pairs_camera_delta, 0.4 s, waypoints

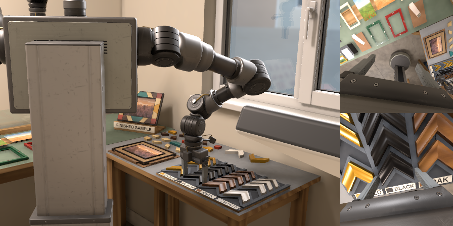R 97 247 1538, 5 96 28, 66 18 -73, 96. L -551 -288 1676, -1 97 23, 100 0 8, 110. Base. Camera 619, 2 -97 -23

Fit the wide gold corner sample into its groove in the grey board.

R: position x=+0 y=-4 z=-1 grip=-1 | L: position x=+0 y=+0 z=+0 | base forward=+0 left=+0 turn_left=+0.0
